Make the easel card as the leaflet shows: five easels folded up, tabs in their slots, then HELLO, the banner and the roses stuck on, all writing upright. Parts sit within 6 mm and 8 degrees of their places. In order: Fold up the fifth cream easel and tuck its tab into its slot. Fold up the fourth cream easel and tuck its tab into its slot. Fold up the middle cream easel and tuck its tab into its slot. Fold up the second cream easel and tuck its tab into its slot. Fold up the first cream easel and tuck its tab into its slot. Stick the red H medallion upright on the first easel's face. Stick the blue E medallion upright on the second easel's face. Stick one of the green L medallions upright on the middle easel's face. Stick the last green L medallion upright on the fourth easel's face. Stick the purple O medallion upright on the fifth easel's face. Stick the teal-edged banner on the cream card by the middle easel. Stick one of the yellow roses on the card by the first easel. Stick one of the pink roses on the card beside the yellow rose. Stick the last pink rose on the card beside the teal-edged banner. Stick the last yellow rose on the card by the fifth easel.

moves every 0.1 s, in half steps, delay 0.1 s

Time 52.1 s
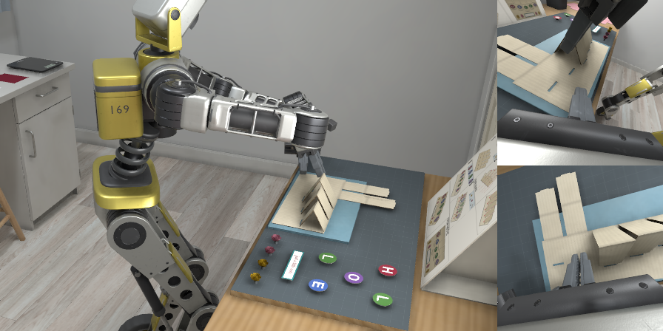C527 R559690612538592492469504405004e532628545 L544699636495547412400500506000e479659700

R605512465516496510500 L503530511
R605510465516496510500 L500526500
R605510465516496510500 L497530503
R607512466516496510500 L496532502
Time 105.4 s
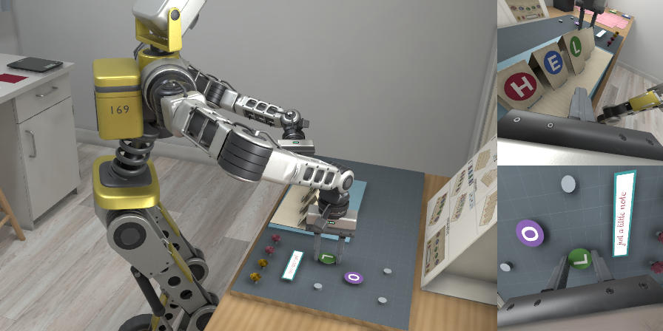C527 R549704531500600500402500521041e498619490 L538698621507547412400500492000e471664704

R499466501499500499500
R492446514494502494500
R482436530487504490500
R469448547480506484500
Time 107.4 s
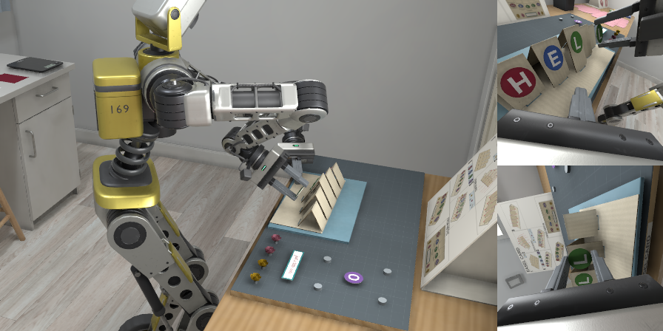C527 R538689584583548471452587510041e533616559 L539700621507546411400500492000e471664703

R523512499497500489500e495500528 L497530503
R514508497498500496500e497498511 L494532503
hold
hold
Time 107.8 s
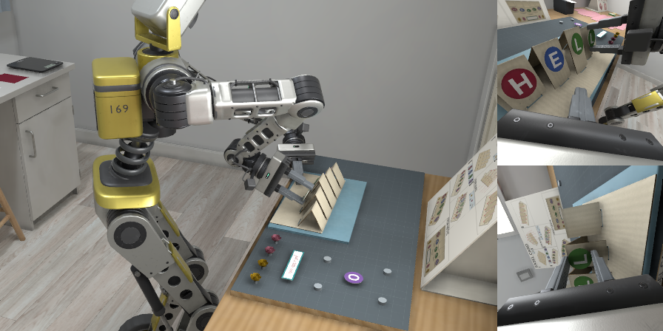C527 R541691584587539470461592508041e532617569 L539700621508544410400501492000e471665702

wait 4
R503502500
hold
hold
hold
R507504501501502499500
R510508501500502497500
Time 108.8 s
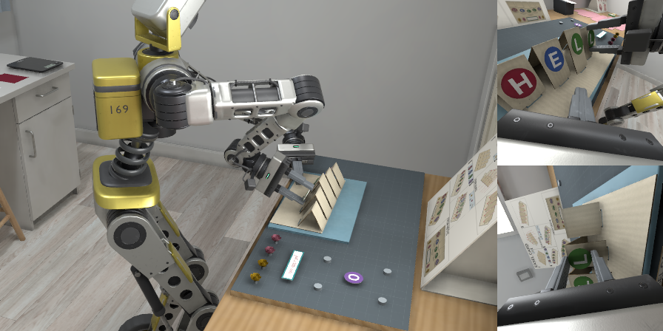C527 R542691584587539470461592508041e532617568 L539700621508544410400501492000e471666702

R508508500498502496500
R503506500498500496500
hold
R503504500500500500510
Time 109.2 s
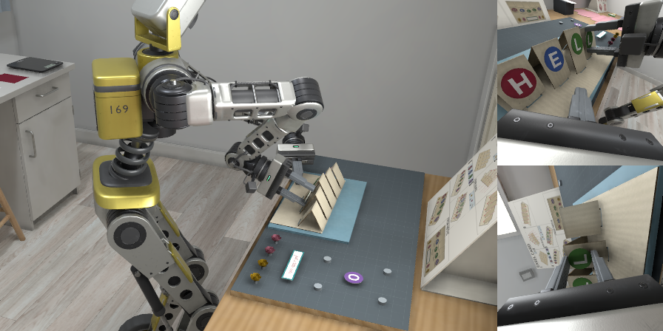C527 R542692584588537469464593507041e532618569 L539700621508544410400501492000e471666702

R503502500
hold
R500512500
R496518502500500500472
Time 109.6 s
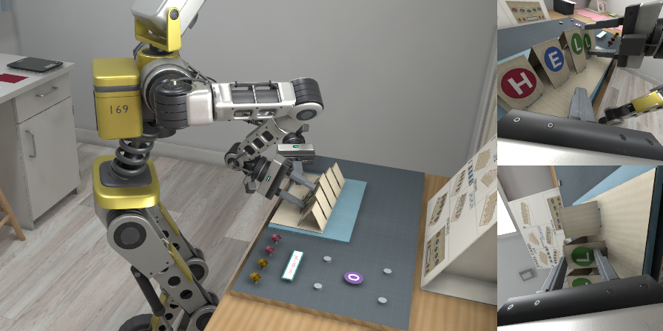C527 R542692585588537469464593508050e532619570 L539700621508544410400501492000e471666702

hold
R503508500
hold
R503502500500500503500
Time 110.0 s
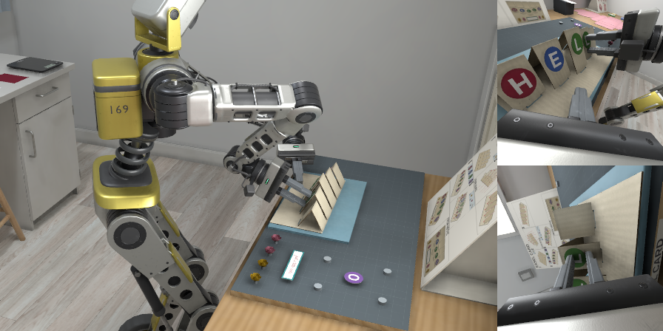C527 R542694585588537469464593508022e531621570 L539700621508544410400501492000e471666702

R503504500502500507500
R506506500505500513500
R506508500505500515500
R503508500505500513500
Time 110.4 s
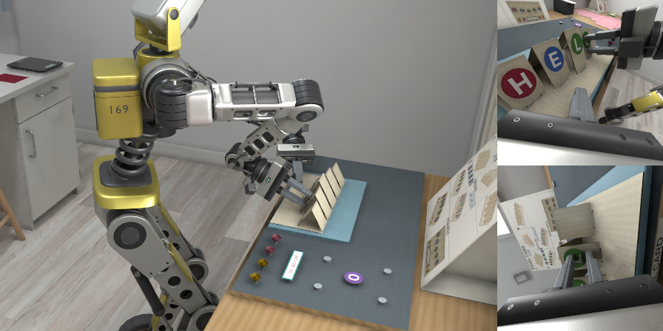C527 R542694585585542470458590509023e532619569 L539700621508544410400501492000e471666702

R503508500503500508500
hold
hold
R503504500
R497498500
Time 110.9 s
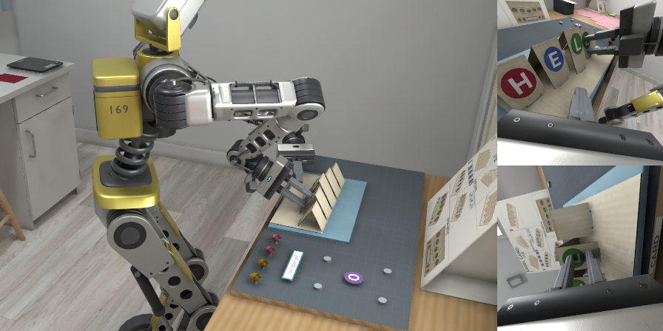C527 R542695585583547471454588511023e532617566 L539700621508544410400501492000e471666702

R483482500502500507500
R470464499502500513533 L494530503
R470460482501504523500 L494526503
R478466462498508531500 L496518504
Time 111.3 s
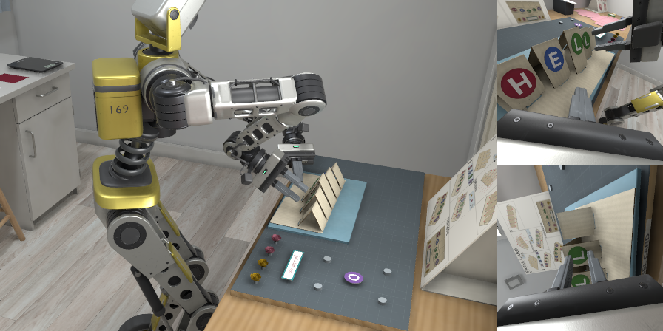C527 R536689583578555470446583512056e533611562 L539700621508544410400501492000e471666702

R485478447497512535500 L496506504
R489488439495514534500 L497494503
R493494435494516533500 L499486501
R495496432497516533500e479480397 L500484500
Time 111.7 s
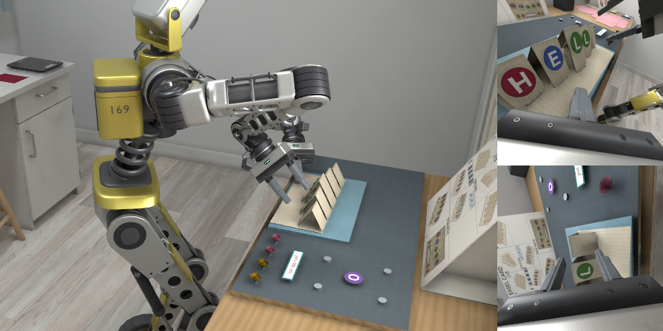C527 R533685573562570463430570515056e532604548 L538700621507546412400500492000e471665703

R504500426501512534500e465508362 L500492500
R512504420505508535500e445532340
R526508414509504531500e421548336
R537512414515502528500e403556352
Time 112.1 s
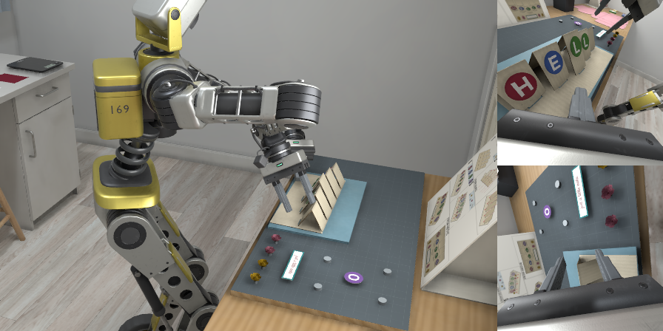C527 R535685557539583461416550523056e524604519 L538698621507547412400500492000e471663704

R547516415519498526500e398552381
R553518415522494524500
R554520417523494522500
R555518419523494522500
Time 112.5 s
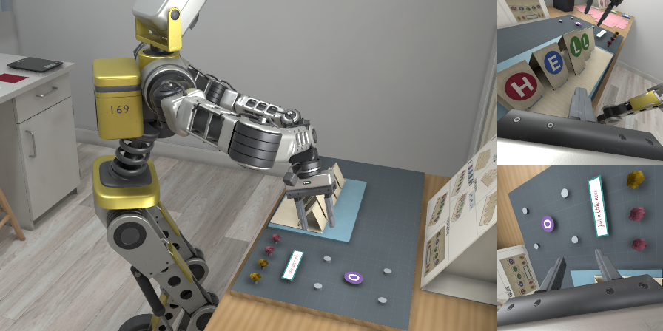C527 R545689538522594475408529527056e502614493 L538698621507547412400500492000e471663704

R555518419523494522500
R555520419523494522500
R550526424522494521500
R544532434519494518500
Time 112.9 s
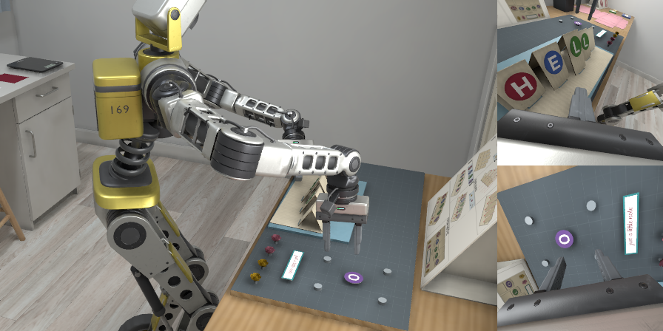C527 R557693521506600493404508527056e494617488 L538698621507547412400500492000e471664704

R529532458510496510500
R514530483503498503500
R503520497
R500508500500500500500
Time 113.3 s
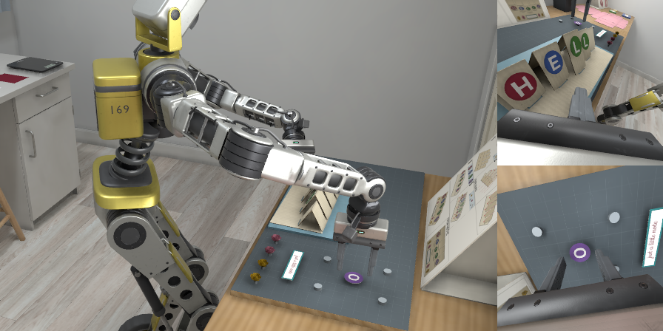C527 R562700513500600500403500525056e499618490 L538698621507547412400500492000e471664704

hold
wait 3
R497498500
hold
hold
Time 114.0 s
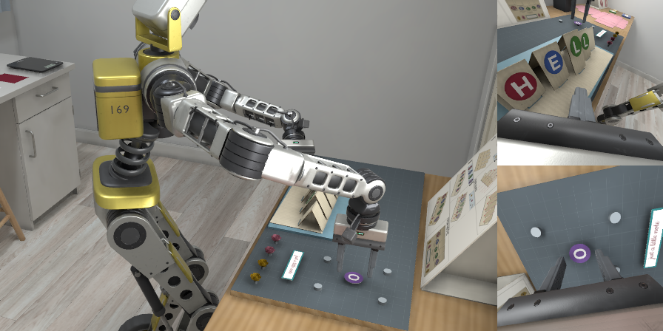C527 R561700513500600500403500525056e498618490 L538698621507547412400500492000e471664704

hold
R500516497500494500500
R501530496500488500500
R501528499500490500500
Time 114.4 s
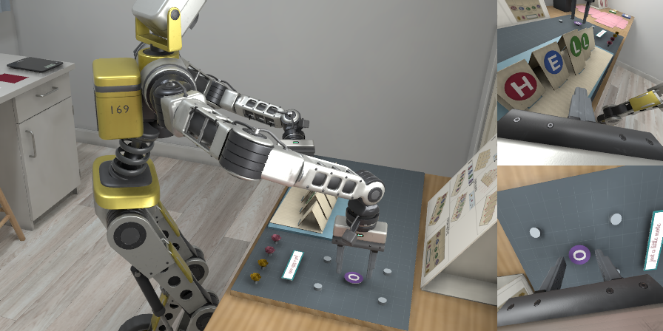C527 R561702513500600500402500522056e499618490 L538698621507547412400500492000e471664704

R500516500
hold
hold
R500500500500500500481
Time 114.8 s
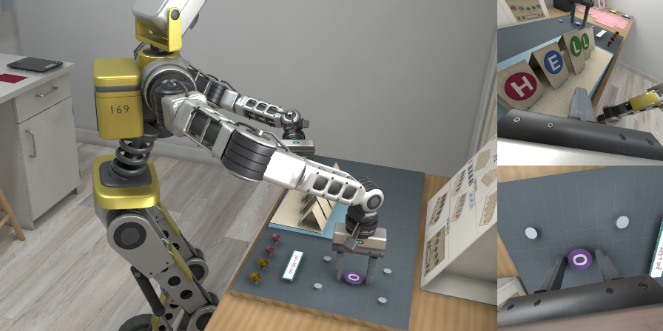C527 R561705513500600500402500519056e500619491 L538698621507547412400500492000e471664704

hold
hold
hold
R500498500
R500484500
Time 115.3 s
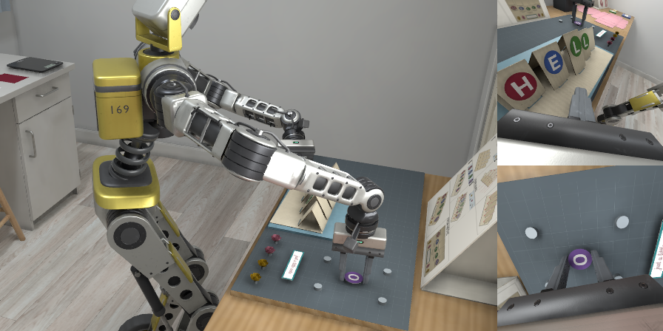C527 R561705513500600500402500519041e500619491 L538698621507547412400500492000e471664704

R497466503499500499500
R489446517496502493500
R477438533490504488500
R462452555481506482500
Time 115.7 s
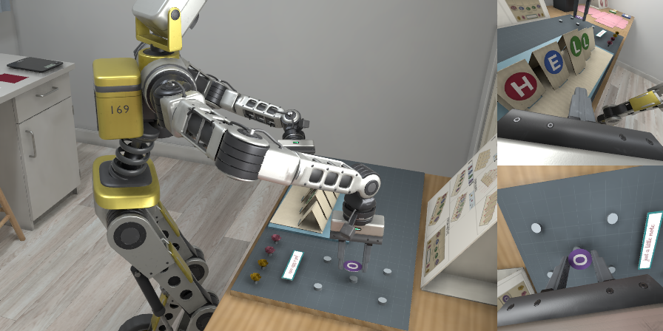C527 R560696515504600498402504520041e496618489 L538698621507547412400500492000e471664704

R451474572475508477500
R447482579474510472500
R445484581474510472500
R445484581475510474500
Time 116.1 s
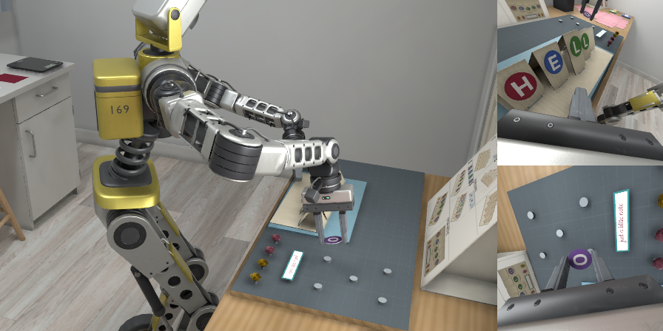C527 R549690530521596479406525523041e493618487 L538698621507547412400500492000e471664704

R445486578477510472500e579484559
R445486578475510471500e598488580
R448484578475510471500e609498609
R455490576479508469500
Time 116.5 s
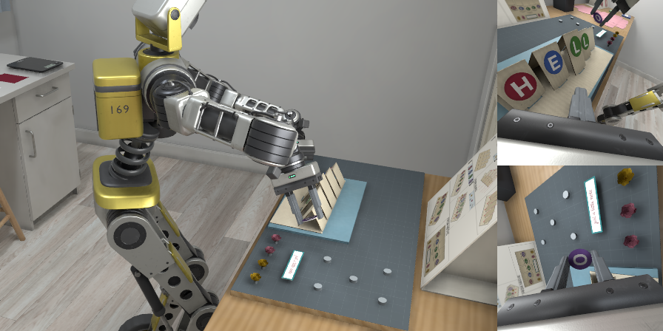C527 R538686548538583460416549522041e510615499 L538698621507547412400500492000e471663704

R462494572485504466500e586516639
R472500564491496463500e567508638
R483506553496492463500e546500632
R497514541499488463500e530504614 L500508497
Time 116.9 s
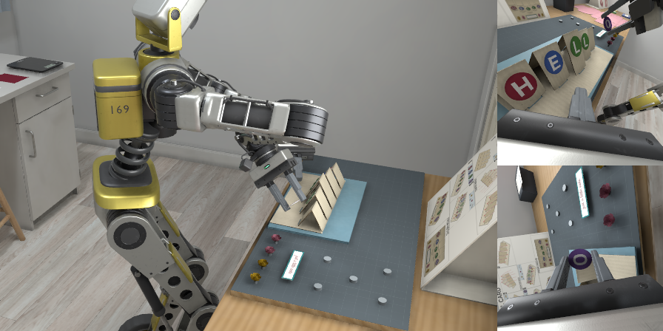C527 R531685562557566452431571516041e529618528 L538698621507547412400500492000e471663704

R509518534501488465500e517506604 L501518493
R525526523501488465500e509508592 L501524493
R534530513501488467500e502512576 L500526497e503504491
R531528502499492477500e498512548 L499526501
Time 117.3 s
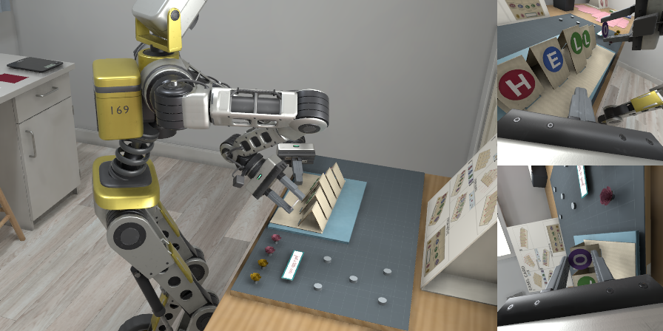C527 R534690569577548458452587510041e533619551 L539700620507546411400500492000e472665702

R524518498500496489500e498504526 L497530503
R514510497e499496510 L494532503
hold
hold
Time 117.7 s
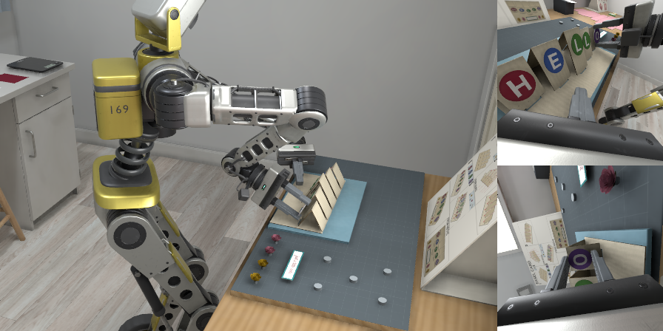C527 R538693568582541460459591509041e533620558 L539700620508544411400501492000e472665701

hold
R504504504500498497500
R507508507500498494500
R507508507498498496500e500516500
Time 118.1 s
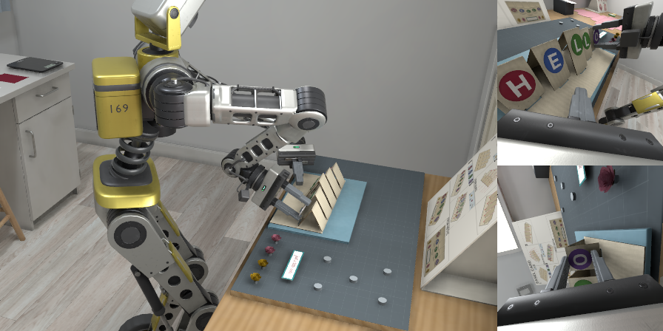C527 R538694569583539461461592509041e533621559 L539700620508544410400501492000e472665701

R504504504498500496500e500514500
L496532504
R503502500500500500510
R503502500
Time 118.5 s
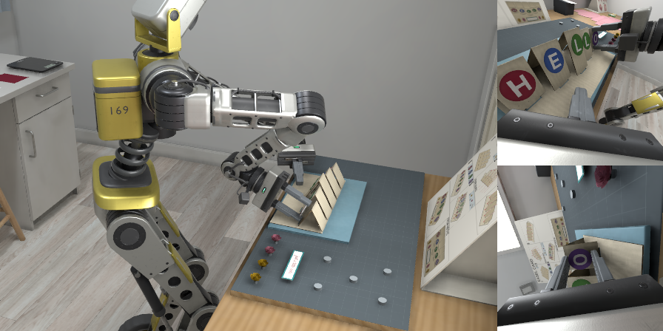C527 R539694569584537461463592508041e533623559 L539700620508544410400501492000e472666702

hold
R501512501
R497516503
R497516503500500503473
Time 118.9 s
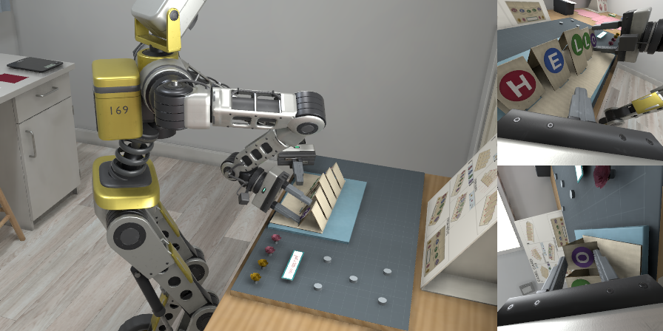C527 R538695570584537461463593508049e533624560 L539700620508544410400501492000e472665702

R500514503
hold
R503502500
R501502499503498503500e501498487
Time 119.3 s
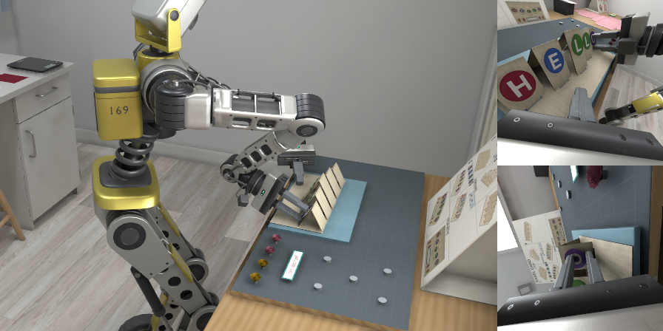C527 R538697570584538461462592508023e533625560 L539700620508544410400501492000e472666702

R501504496504492507500e502498469
R501508496507490510500e503496459
R503508497509490511500e502494458
R504506501509492508500e501492470
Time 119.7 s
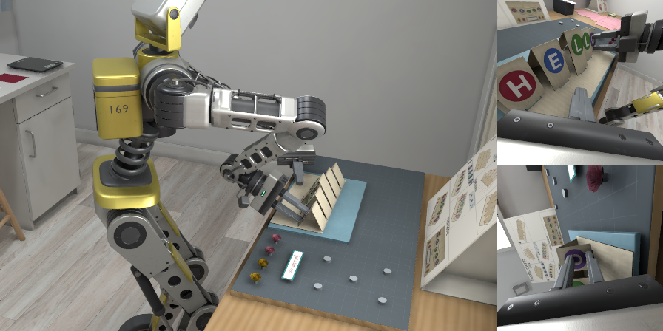C527 R538697569584544467457590510023e533625555 L539700619508544410400501492000e472665701

hold
hold
R504504498499500501500
hold
hold
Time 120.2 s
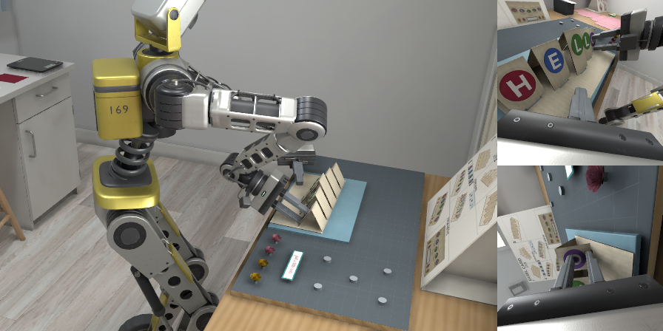C527 R538698569583547471454588510023e533624551 L539700620508544410400501492000e472665701

R501502501
R496496502
R483478503499506507500
R470460505496512513500e502472504 L493530504
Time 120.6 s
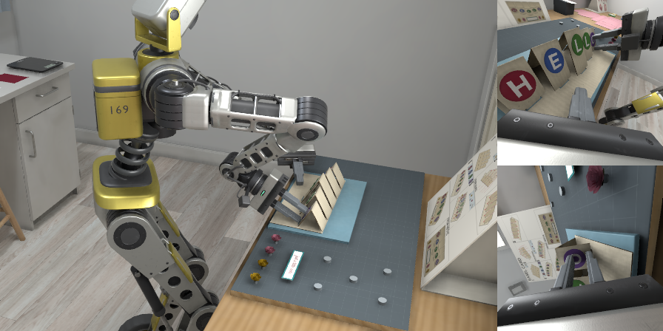C527 R536696570582548469453587511023e533623551 L539700620508544410400501492000e472665701

R470456497492518520500e500452503 L493522507e499500501
R478458488491520527513e498444482 L495510509e499492507
R488468478494518533500 L495490517
R495478470498514537500 L495470531
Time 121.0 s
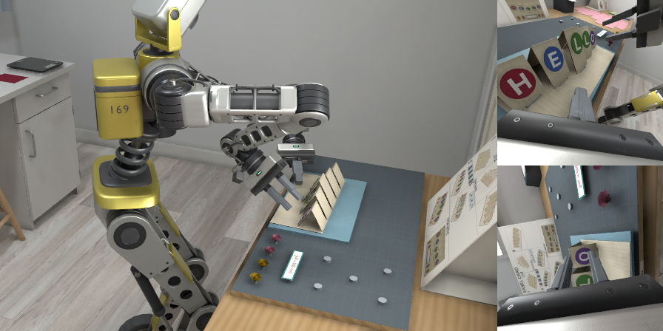C527 R531687568569558458441580513036e533615550 L539700621507546411400500492000e472665702

R499486463501512537500 L494456558
R500494459505508535500 L494460582
R500502450512506536500 L491466594
R499506443516504535500e435508353 L491466594
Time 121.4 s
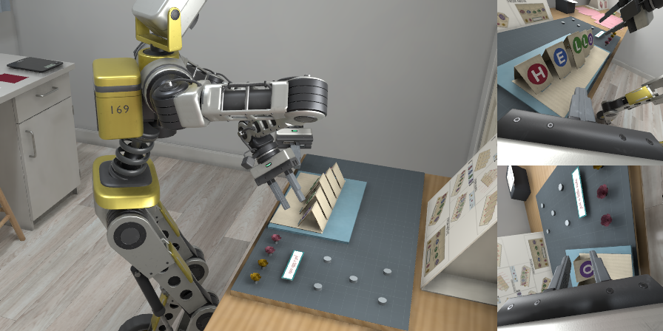C527 R531685559545578456421557521036e526604525 L537691637507547412400500492000e466658712

R497512436521500533500e410538340 L491466591
R495516432523498531500e387552349 L492466586
R497518431526498528500e369556367 L495474569
R495522429528496526500e364558396 L496484548
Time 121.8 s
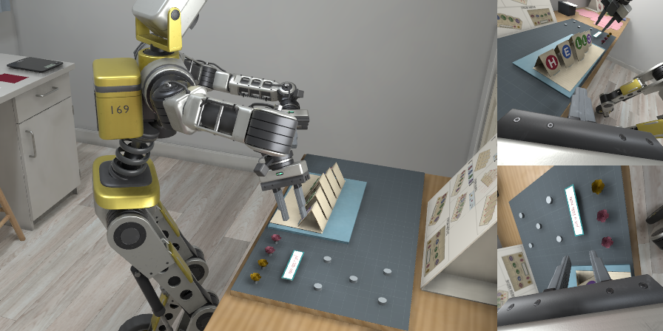C527 R530687546527591469411536528036e510610500 L536685654507547412400500492000e462654718

R495522427528496526500 L498492523
R494522425526496525500
R495526429526496525500
R497534436525498523500
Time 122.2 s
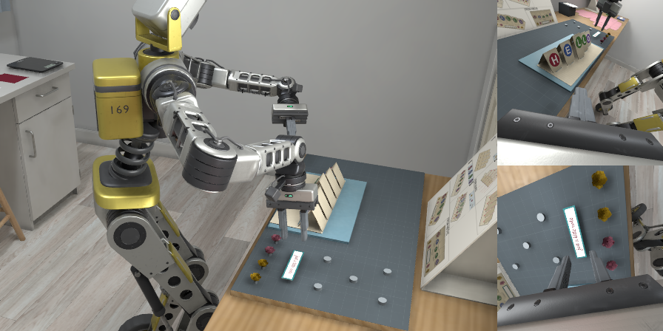C527 R528693529507599492405509531036e478621481 L535683658507547412400500492000e461652720

R498536459516498515500
R498534482506498506500
R498520496
R500508500500500500500
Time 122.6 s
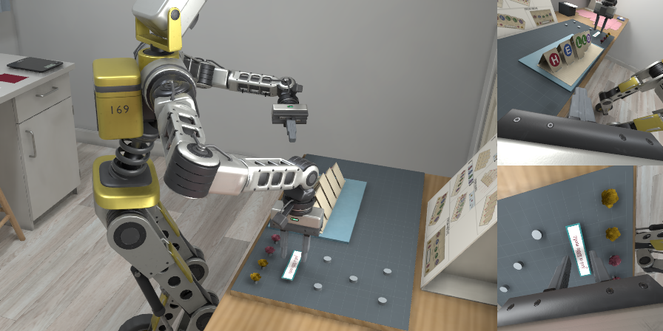C527 R528699523500600500405500530036e474622480 L536683658507547412400500492000e461652720

R500500500
hold
R500502500
R500514500
R500526500
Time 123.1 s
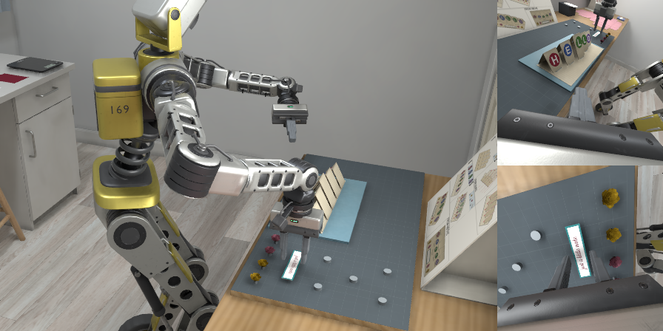C527 R528700523500600500405500531036e474622480 L536683658507547412400500492000e461652720

R500522500
R500514500
hold
hold
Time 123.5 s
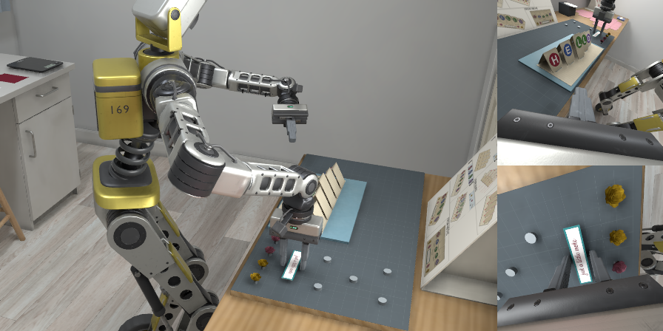C527 R528704523500600500405500531036e476622481 L536683658507547412400500492000e461652720

hold
R500500500500500500485
hold
hold
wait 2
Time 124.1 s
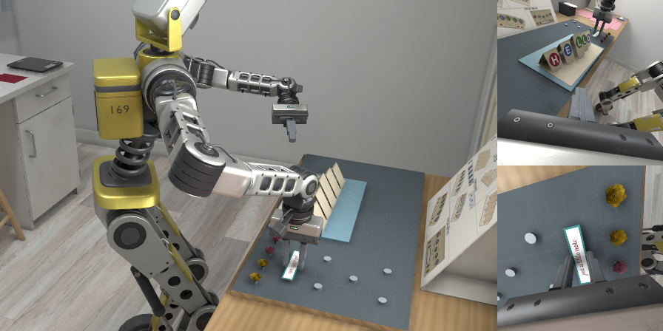C527 R528704523500600500405500531025e476622481 L536683658507547412400500492000e461652720

hold
R500492500
R500480500
R497462509
R494446527
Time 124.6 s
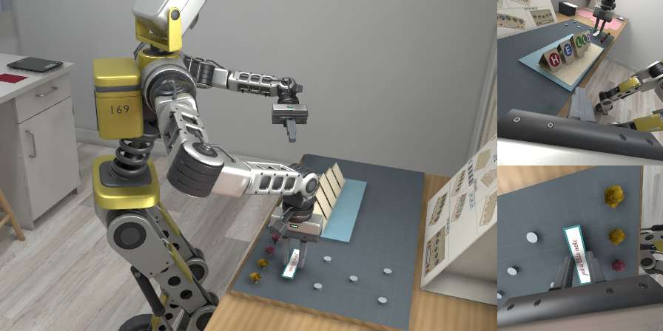C527 R528702523500600500405500531025e475622481 L536683658507547412400500492000e461652720

R487452551
R479474580500502500500
R477492597
R477500602500502500500
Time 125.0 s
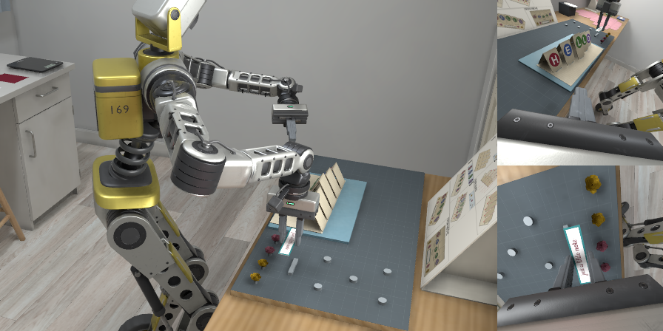C527 R525693537500600500405501531025e483620483 L535683658507547412400500492000e461652720

R481500604
R488500605501502501500e605478561
R500500605e608480578
R511500604500502500500e603484589
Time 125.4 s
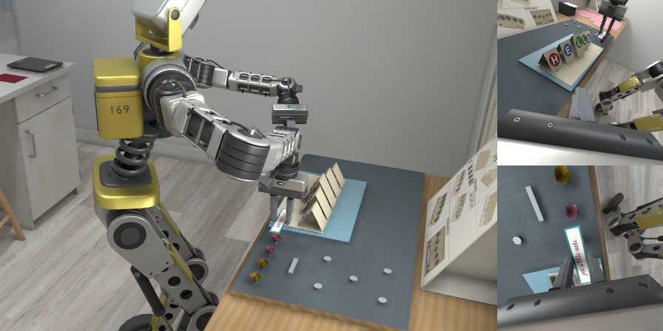C527 R522693559500600499405500532025e506616496 L536683658507547412400500492000e461652720

R517502604e590490591
R524502603e577492598
R531504601
R532504600
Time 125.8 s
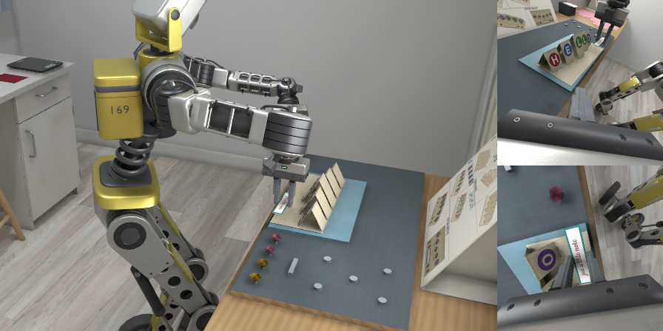C527 R526693582500600499406500533025e524614517 L536683658507547412400500492000e461652720

R531508595
R531514590
R521528567
R511542532
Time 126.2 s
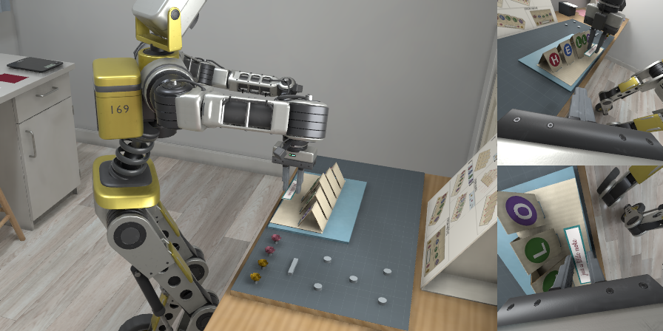C527 R533696602500600499406500533025e531618535 L536683658507547412400500492000e461652720

R504540507
R501526499
R501512499
hold
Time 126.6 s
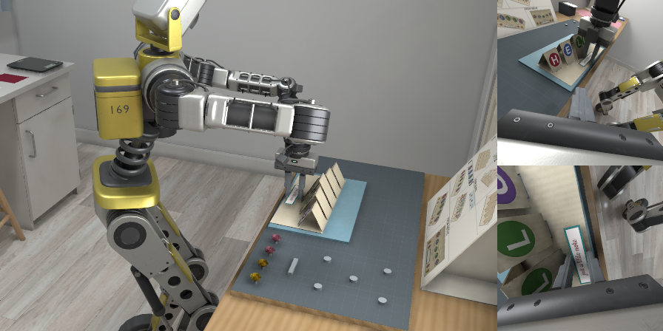C527 R534703604500600499406500533025e532621537 L536683658507547412400500492000e461652720

hold
R500502500500500500510
R500502500500500500506
hold
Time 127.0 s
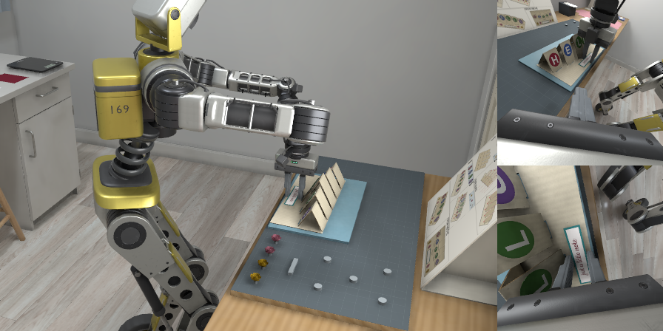C527 R534703604500600500406500533031e532621537 L535683658507547412400500492000e461652720

hold
R501500499
R501494499
R500492497
R500494500
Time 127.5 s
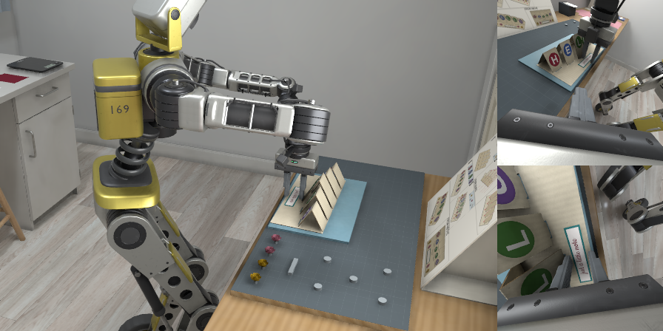C527 R534702604500600500406500533031e531621537 L536683658507547412400500492000e461652720

R500498500
R500498500500500500478
hold
hold
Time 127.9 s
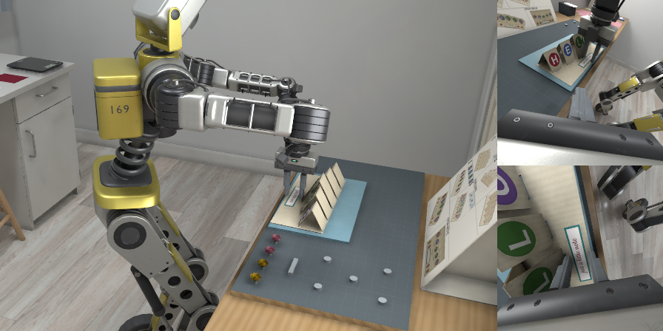C527 R534701604500600500406500533031e531620537 L536683658507547412400500492000e461652720

hold
hold
hold
R500502500
R500506500
